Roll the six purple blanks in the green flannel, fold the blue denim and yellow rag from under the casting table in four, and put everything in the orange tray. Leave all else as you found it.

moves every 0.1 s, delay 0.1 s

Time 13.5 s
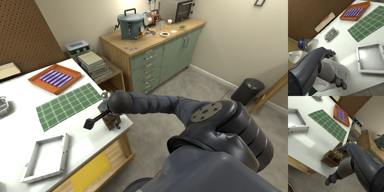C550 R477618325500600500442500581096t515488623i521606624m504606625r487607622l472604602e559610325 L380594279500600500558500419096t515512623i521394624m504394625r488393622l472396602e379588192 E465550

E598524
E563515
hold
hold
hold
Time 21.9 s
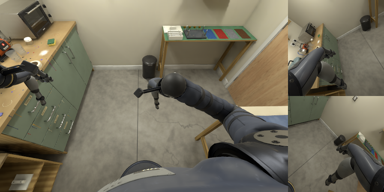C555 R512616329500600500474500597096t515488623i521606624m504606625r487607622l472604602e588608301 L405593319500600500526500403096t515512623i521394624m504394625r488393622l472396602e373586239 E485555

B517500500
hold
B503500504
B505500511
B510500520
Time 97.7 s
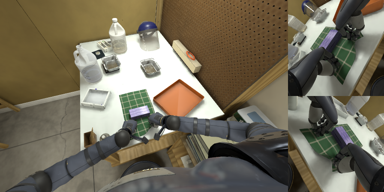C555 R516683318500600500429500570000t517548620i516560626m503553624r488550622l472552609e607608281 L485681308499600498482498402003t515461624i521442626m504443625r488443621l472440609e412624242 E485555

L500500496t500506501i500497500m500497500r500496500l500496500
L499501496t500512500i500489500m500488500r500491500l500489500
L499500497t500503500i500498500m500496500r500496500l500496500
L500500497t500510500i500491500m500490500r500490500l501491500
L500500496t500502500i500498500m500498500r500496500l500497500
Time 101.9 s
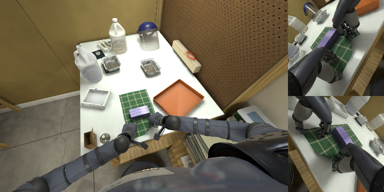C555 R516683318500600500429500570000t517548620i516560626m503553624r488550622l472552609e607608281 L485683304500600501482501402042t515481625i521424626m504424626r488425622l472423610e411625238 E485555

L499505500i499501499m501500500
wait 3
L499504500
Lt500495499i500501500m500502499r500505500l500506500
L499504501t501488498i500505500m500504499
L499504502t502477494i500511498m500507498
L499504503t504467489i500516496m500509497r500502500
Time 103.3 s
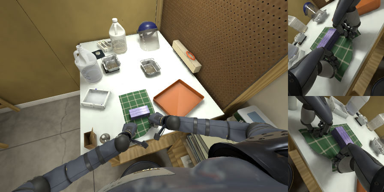C555 R516683318500600500429500570000t517548620i516560626m503553624r488550622l472552609e607608281 L486684306500600502481502402000t517449616i521441623m505439623r488436622l472434610e412625239 E485555

R500500501500500500500 L500500501500500500500t498522508i500493503m499496503r500499500l500499500
Li500491504m499496503
Li500490503m499495502
Rl501499500 Lm500496502
Lt500505501i501493502
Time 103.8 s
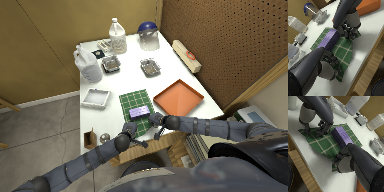C555 R516683318500600500429500570000t517548620i516560626m503553624r488550622l472552609e607608281 L486683306501600502481502402017t515468624i521436625m504436625r488435622l472433610e412625238 E485555

Lt500506501
hold
Lt499505501i501495501
Lt499505501
L499502500i501495500
R500500500 L499500500m500499500
R500499500 L499496500t499506501i500495500m500498500r500499500l500499500
R500498500 L500491500i499500500
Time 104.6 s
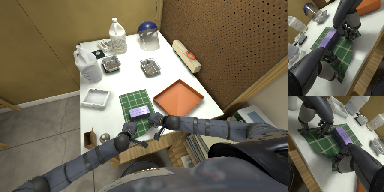C555 R516683318500600500429500570000t517548620i516560626m503553624r488550622l473551609e607608281 L485683306500600502482502402027t514474625i522430626m504434626r488435622l472432610e412625238 E485555

R500497500 L500487500t500501500i499502499m500499499r500498500l500498500
R500497500 L500485500t501498499i500503499
R500496500 L500484500t501499499i500500499m500498499r500497500l500497500
R499495500500501500500 L499484500500499500500i500499500
R499495501500502500500 L498485500499498500500t500502500i500497500m500497500r500497500l500497500
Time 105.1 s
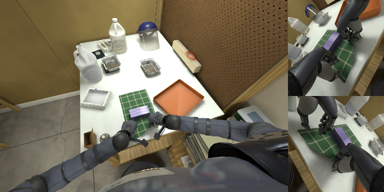C555 R516681318500600500429500570000t517548620i516560626m503553624r488550622l473551609e607608281 L485675306500600502482502402028t515474624i521432625m504432625r488432622l472429610e411624239 E485555

R499495502500502500500 L498485500499497500500i500498500
R499495503500502500500 L498485500t500503500i500497500m500497500r500497500l500497500
R499495503500502500500 L497485499499498500500e497497505
R499494504500502500500 L496485500499498501500t500504500i500497500m500497500r500496500l500497500
R498494505500503500500 L497485500499498501500
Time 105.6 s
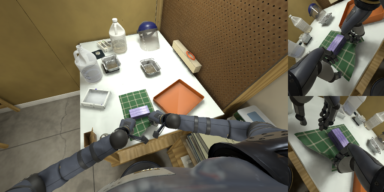C555 R515678320500600500432500573000t517548620i516560626m503553624r488550622l473551609e607608281 L484667305500600500486500401035t515478624i521428625m504428625r488428622l472426610e410623241 E485555

R498494505500503500500 L498485501499497500500t500504500i500496500m500496500r500496500l500496500
R498493504501503500500 L498485502500497500500r500497500
R499492505501503500500 L498486504500497500500t500505500i500495500m500495500r500495500l500495500
R499492505500503500500 L498487507500497500500
R498492506500503500500 L498488509500497500500t500505500i500495500m500495500r500495500l500495500
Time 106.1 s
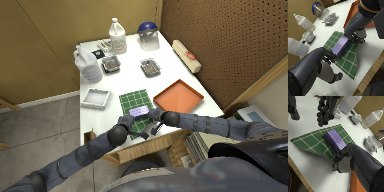C555 R515674323500600500436500577000t517548620i516560626m503553624r488550622l473551609e606608282 L483659307500600500492500400046t515484624i521422625m504422625r488422622l472420610e411623243 E485555

R498493506500503500500 L497489510500497500500i500497500m500497500r500497500
R498493507500503499500 L497490511t500504500i500496500m500496500r500496500l500496499
R497492508500503500500 L497491511500498500500
R497493509500502500500 L497492509t500503500i500497500m500497500r500497500l500497500
R497493510500502500500t502523488 L497493508
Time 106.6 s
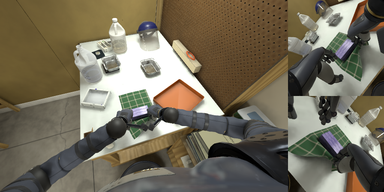C555 R513670327500600500440500580000t517548620i516560626m503553624r488550622l473551609e605608284 L481654313500600500496500400056t514488624i521417625m504417625r487417622l472415609e412623247 E485555

R497494509500502500500 L498495507t501502500i500498500
R498496507500502500500i503476490 L498497506r500499500
R499498505t502523487m501493496
Rm501492496r500499500 L499499501t500501500
Rl500499500 L500500500
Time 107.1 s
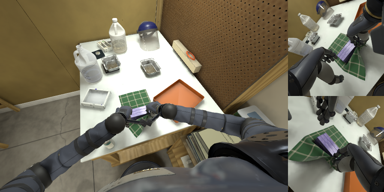C555 R512668330500600500442500582000t520550620i526559627m504548622r488550622l473551609e603609285 L480652315500600500495500400059t515490624i521416625m504416625r487415622l472413610e412622249 E485555

hold
Ri493477490
hold
hold
Ri501474490
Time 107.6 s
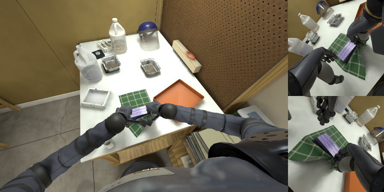C555 R512669330500600500442500582000t518550620i516561627m504548621r488549622l473551609e603609285 L480652315500600500495500400059t515491624i521416625m504416625r487415622l472413610e412622249 E485555

hold
hold
hold
Rt501522487i502473489
Lt500499500i500501500m500501500r500501500l500501500
L503503499
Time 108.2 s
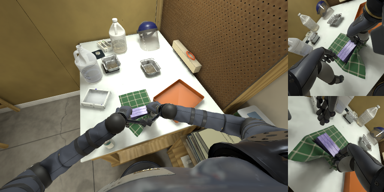C555 R512669330500600500442500582000t522550620i522561627m504546621r488549622l473551609e603609285 L480652315500600500495500400059t515491624i521416625m504416625r487415622l472414610e412622249 E485555

Rm500499500r500499500 L506507498m500500501r500504500l500503500
L508511497t500489499i500506500m500502500e505502501
L510513496t500495500i500505500m500505500r500504500l500503500
Rl500499500 L511515496500500500500t500495500i500505500r500504500l500504500
L511518496t500497500i500505500m500505500r500505500
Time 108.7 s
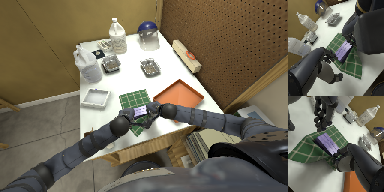C555 R512668330500600500442500582000t521550620i524561627m504545621r488548622l473550609e603609285 L485658313500600499496499400048t515484624i521421625m504421625r487420622l472418610e415623248 E485555

L510520496t500497500m500505500r500505500l500503500
L508521497t500494500m500502500l500503500
L507521497t500501500r500501500l500499500
L506521498t500495500i500503500m500502500l500502500
L505521498t500501500i500501500m500501500
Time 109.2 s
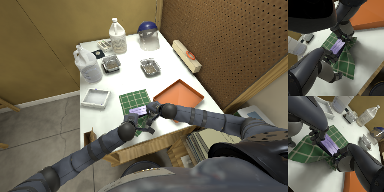C555 R512668330500600500442500582000t521550620i524561627m504545621r488548622l473550609e603609285 L489669312500600499496499400040t515480624i521426625m504424625r487425622l472421610e419626245 E485555

L504521498e504501498
L503520498i500499500
L502517499
L501513499
L500509500
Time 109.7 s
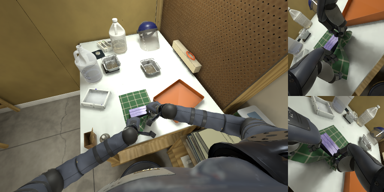C555 R512669330500600500442500582000t521550620i524561627m504545621r488548622l473550609e603609285 L491679311500600499496499400040t515480624i521426625m504425625r487425622l472423610e421627243 E485555

hold
hold
hold
L500501500
L500505500
L500508500
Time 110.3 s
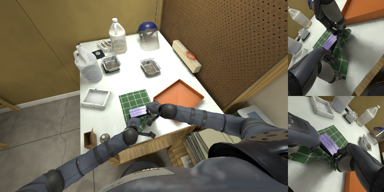C555 R512669330500600500442500582000t521550620i524561627m504545621r488548622l473550609e603609285 L491681311500600499496499400040t515481624i521426625m504425625r487425622l472423610e421627243 E485555

L500508500
L500507499
L500507499
L500507499
hold
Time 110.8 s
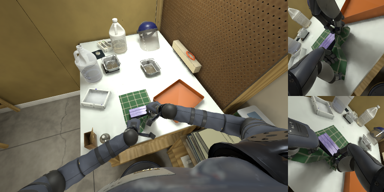C555 R512669330500600500442500582000t521550620i524561627m504545621r488548622l473550609e603609286 L491684312500600500496500400040t514481624i521426625m504426625r487425622l472423610e422628243 E485555

L499505499
L499504499
L499504499499500501500t501500501
L499503499i500499501m500500501
hold
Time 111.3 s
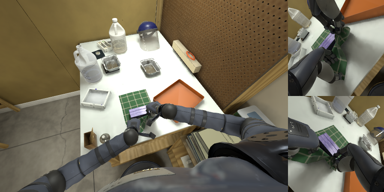C555 R512669330500600500442500582000t521550620i524561627m504545621r488548622l473550609e603609286 L491683312500600500496500400039t515481625i521426625m504426625r487425622l472423610e422628243 E485555

Li500499500
Lt501497500i500501500m500501500r500506500l500505500
L499504498t501492498i500504499m500502499r500508500l500507500
Lt501486497i500507499m500504499
L499503497t502479495i500511498m500506499
L499503497t502474491i499515496m500508498l500502500
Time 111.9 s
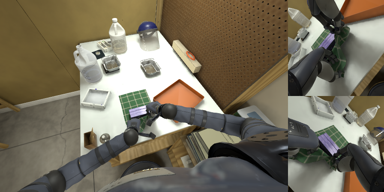C555 R512669330500600500442500582000t521550620i524561627m504545621r488548622l473550609e603609285 L491683311500600500496500400022t516468622i521433624m504430624r487432622l472430610e422628242 E485555

L499503497t502477491i499514496m500508498r500502500l500503500
L499503497t501486495m500507499r500504500l500505500
L499502497t501496499i500506499r500505500l500505500
L499503497r500505500l500505500
L499504497t500498500i500507499m500502500r500504500
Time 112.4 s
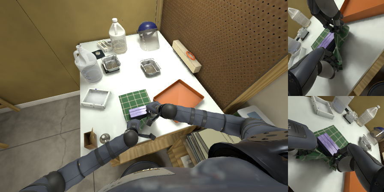C555 R512669330500600500442500581000t521550620i524561627m504545621r488548622l473550609e603609286 L491684311500600500496500400000t517453618i520440623m504439623r487437622l472436610e422628242 E485555

L499505497t500496499i500508498m500502500r500503500l500503500
L499505497t500496500i500507499r500502500
L499505496t501490496i500511497m500503499r500502500l500502500
L499505495t501487494i500513496m500504499r500502500l500502500
Lt502484492i499516495m500505499r500503500l500503500
